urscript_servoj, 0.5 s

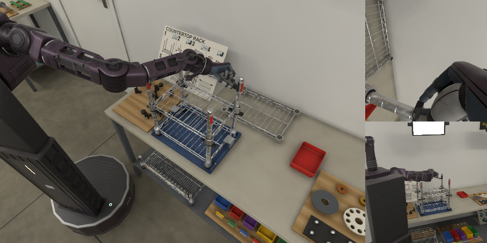R joints -39 72 40 59 25 -36 -5, 238 -827 319, -36 -74 -56, 90 -44 0, 4, tips 13 27 105, 13 50 106, 5 37 55, -8 36 49, -19 34 44. Torso joints 794. Base. Camera -474 -854 934, 61 21 -76, 25 -97 -6
servoj([-0.6884, 1.2651, 0.7030, 1.0237, 0.4368, -0.6249, -0.0802])
rq_move(243)
set_thumb([0.013, 0.027, 0.105])
set_index([0.013, 0.050, 0.106])
set_middle([0.005, 0.037, 0.055])
set_ring([-0.008, 0.036, 0.049])
set_little([-0.019, 0.034, 0.044])
set_torso([0.794])
set_base([0.000, 0.000, 0.0000])

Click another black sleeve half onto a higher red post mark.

servoj([-0.7749, 1.0500, 0.9661, 1.6166, 0.3303, -1.0563, -0.0146])
rq_move(211)
set_thumb([0.013, 0.021, 0.105])
set_index([0.012, 0.059, 0.105])
set_middle([0.005, 0.036, 0.058])
set_ring([-0.008, 0.033, 0.052])
set_little([-0.018, 0.032, 0.047])
set_base([0.000, 0.000, 0.0004])
